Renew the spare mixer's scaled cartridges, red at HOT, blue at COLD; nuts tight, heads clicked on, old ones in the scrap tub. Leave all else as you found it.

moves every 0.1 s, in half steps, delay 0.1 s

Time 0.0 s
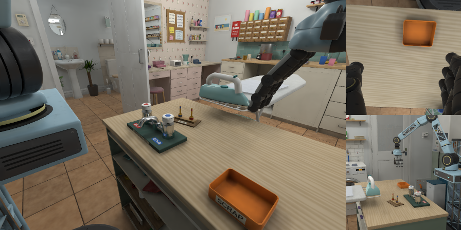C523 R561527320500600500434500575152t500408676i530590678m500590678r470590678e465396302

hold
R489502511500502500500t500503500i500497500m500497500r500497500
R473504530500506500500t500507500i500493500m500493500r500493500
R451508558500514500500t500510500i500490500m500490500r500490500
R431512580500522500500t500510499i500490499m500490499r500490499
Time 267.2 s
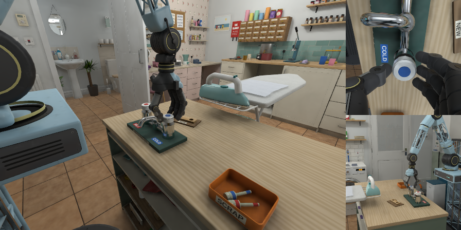C523 R490564400500600501578499563047t500466676i530531678m500536679r470531678e447393364

R500500500m500497499
R500502500t500501500m500499500
Rt500499500m500501500
R500498500i500501500r500501500
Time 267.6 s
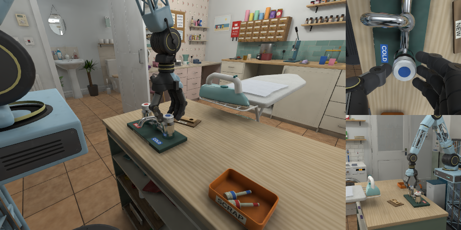C523 R490565400500600501578499563048t500465676i530531678m500536679r470531678e447393364

R500480500t500498500i500502500m500501500r500502500
R499462497m500502500
R494450493t500496500i500504500m500503500r500504500
R488446487t500494500i500507500m500505499r500507500
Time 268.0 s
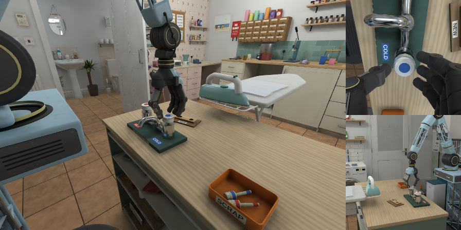C523 R489559399501600501578499563051t500464676i530533678m500538679r470533678e445392361

R475438475t500491500i500510500m500507499r500510500
R461426463t500489500i500511500m500509499r500511500
R453422455t500488500i500511500m500510500r500512500
R453424455t500488500i500512500m500511500r500512500
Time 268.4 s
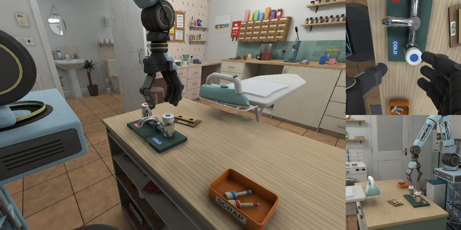C523 R482543392501600501578498563072t500453676i530546678m500548678r470546678e428383343

R460434460t500488500i500512500m500511500r500512500
R470448468t500488500i500512500m500512500r500511500
R481470482t500489500i500510500m500510500r500510500
Rm500506500
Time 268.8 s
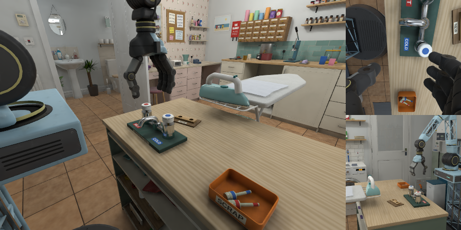C523 R475532386501600501578498563096t500441676i530558678m500560679r470558678e417381330

R500500500m500502500
hold
hold
hold
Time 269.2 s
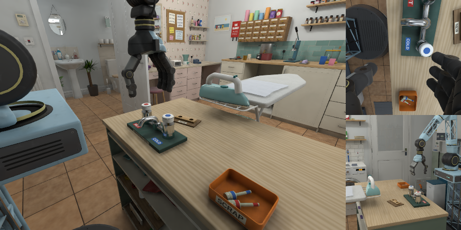C523 R475532386501600501578499563105t500435676i530563678m500563679r470563678e416381329

hold
hold
hold
hold
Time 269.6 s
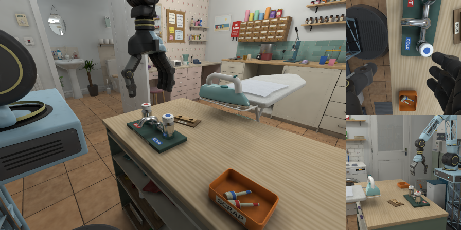C523 R475532386500600501578499563105t500435676i530563678m500563679r470563678e416381329

hold
hold
hold
hold
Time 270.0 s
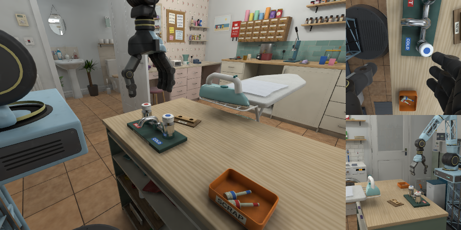C523 R475532386500600501578499563105t500435676i530563678m500563679r470563678e416381329

done
